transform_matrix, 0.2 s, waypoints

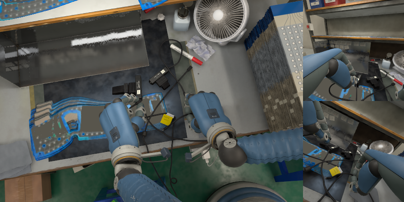R 662 314 29, 11 12 -99, 99 -5 11, 0, tips 30 59 176, 34 85 179, 11 72 101, -18 69 90. L 714 508 128, 47 -38 -80, -82 -52 -24, 0, tips 27 -60 197, 30 -88 200, 11 -72 101, -19 -69 90. Camera 495 495 1066, 23 -4 -97, -18 -98 0
right matrix: 0.034 0.993 0.113 0.662 0.991 -0.048 0.124 0.314 0.129 0.108 -0.986 0.029; gripper: 0.000; thumb: 0.030 0.059 0.176; index: 0.034 0.085 0.179; middle: 0.011 0.072 0.101; ring: -0.018 0.069 0.090
left matrix: 0.324 -0.821 0.470 0.714 -0.765 -0.520 -0.381 0.508 0.557 -0.235 -0.796 0.128; gripper: 0.000; thumb: 0.027 -0.060 0.197; index: 0.030 -0.088 0.200; middle: 0.011 -0.072 0.101; ring: -0.019 -0.069 0.090

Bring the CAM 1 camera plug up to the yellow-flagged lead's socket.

right matrix: 0.025 0.994 0.109 0.678 0.992 -0.038 0.120 0.291 0.124 0.105 -0.987 0.059; thumb: 0.031 0.065 0.173; index: 0.035 0.080 0.176; ring: -0.018 0.068 0.090
left matrix: 0.330 -0.822 0.465 0.714 -0.769 -0.520 -0.372 0.509 0.547 -0.234 -0.803 0.127; thumb: 0.035 -0.087 0.188; index: 0.034 -0.065 0.190; middle: 0.011 -0.071 0.102; ring: -0.018 -0.068 0.090
